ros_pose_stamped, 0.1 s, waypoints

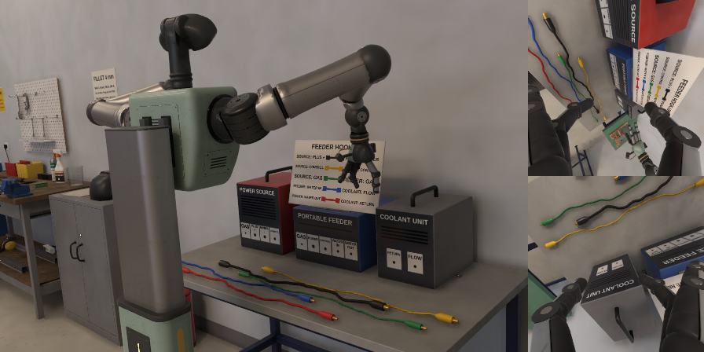R 553 -272 364, 13 0 -99, 29 96 4, 75, tips 0 -52 145, 23 99 132, 0 41 146, -23 99 132. L 459 274 483, 47 -39 -79, 79 -21 57, 75, tips 0 52 145, 23 -103 129, 0 -41 147, -23 -103 129. Base. Camera -848 -1181 680, 71 69 -16, 69 -72 -7
right_pose: {position: {x: 0.5527, y: -0.2722, z: 0.3644}, orientation: {x: 0.148, y: 0.987, z: 0.012, w: 0.064}}
right_gripper: {position: 0.0755}
right_thumb: {thumb_x: 0.0000, thumb_y: -0.0525, thumb_z: 0.1453}
right_index: {index_x: 0.0230, index_y: 0.0994, index_z: 0.1321}
right_middle: {middle_x: 0.0000, middle_y: 0.0407, middle_z: 0.1464}
right_ring: {ring_x: -0.0230, ring_y: 0.0994, ring_z: 0.1321}
left_pose: {position: {x: 0.4587, y: 0.2740, z: 0.4825}, orientation: {x: 0.772, y: 0.548, z: 0.083, w: 0.311}}
left_gripper: {position: 0.0752}
left_thumb: {thumb_x: 0.0000, thumb_y: 0.0522, thumb_z: 0.1450}
left_index: {index_x: 0.0230, index_y: -0.1026, index_z: 0.1292}
left_middle: {middle_x: 0.0000, middle_y: -0.0408, middle_z: 0.1469}
left_ring: {ring_x: -0.0230, ring_y: -0.1026, ring_z: 0.1292}
base: {forward: 0.0000, left: 0.0000, turn_left: 0.000}

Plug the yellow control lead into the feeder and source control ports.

right_pose: {position: {x: 0.5376, y: -0.3143, z: 0.3144}, orientation: {x: 0.199, y: 0.978, z: 0.001, w: 0.071}}
right_gripper: {position: 0.0556}
right_thumb: {thumb_x: 0.0000, thumb_y: -0.0411, thumb_z: 0.1443}
right_index: {index_x: 0.0230, index_y: 0.1027, index_z: 0.1288}
right_middle: {middle_x: 0.0000, middle_y: 0.0326, middle_z: 0.1464}
right_ring: {ring_x: -0.0230, ring_y: 0.1027, ring_z: 0.1288}
left_pose: {position: {x: 0.4525, y: 0.3095, z: 0.4225}, orientation: {x: 0.583, y: 0.724, z: 0.042, w: 0.368}}
left_gripper: {position: 0.0550}
left_thumb: {thumb_x: 0.0000, thumb_y: 0.0408, thumb_z: 0.1451}
left_index: {index_x: 0.0230, index_y: -0.1025, index_z: 0.1293}
left_middle: {middle_x: 0.0000, middle_y: -0.0321, middle_z: 0.1469}
left_ring: {ring_x: -0.0230, ring_y: -0.1025, ring_z: 0.1293}
base: {forward: -0.0004, left: 0.0004, turn_left: 0.000}
